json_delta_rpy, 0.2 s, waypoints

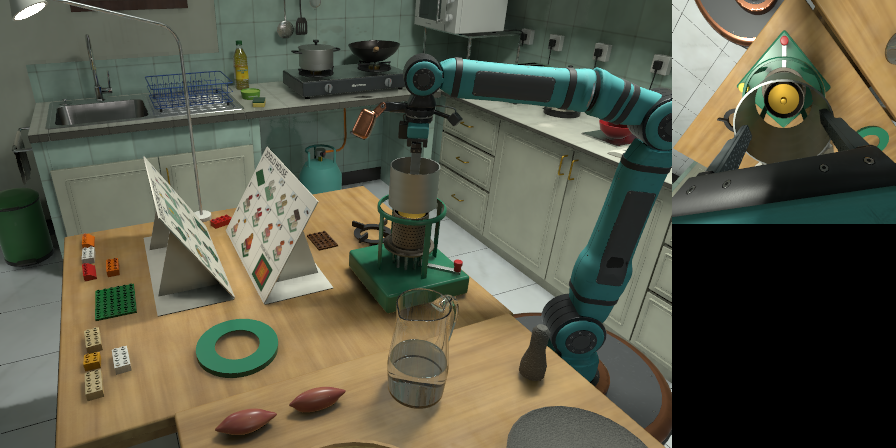R 353 -370 330, 0 0 -100, 83 56 0, 95. Base. Camera 1370 300 811, -65 -60 -47, -68 74 1

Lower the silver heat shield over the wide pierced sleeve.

{"arm": {"position": {"x": -0.3, "y": -0.9, "z": -40.2}, "rotation": {"roll": -0.1, "pitch": 0.0, "yaw": 0.0}, "grip": 0.89}}
